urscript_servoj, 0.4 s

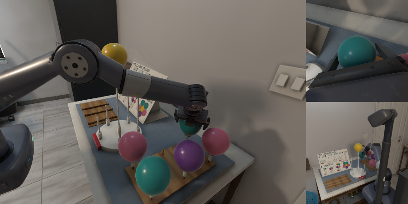R joints 24 74 29 35 62 -72, 771 -193 973, 47 35 -81, 58 -82 -2, 110. Torso joints 578. Base. Camera 321 -549 1340, 50 74 -45, 84 -54 5
servoj([0.4216, 1.2964, 0.5042, 0.6159, 1.0891, -1.2537])
rq_move(0)
set_torso([0.578])
set_base([0.000, 0.000, 0.0000])

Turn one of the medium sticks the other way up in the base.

servoj([0.4354, 1.2528, 0.5472, 0.6181, 1.0973, -1.2658])
set_base([0.000, 0.000, 0.0006])
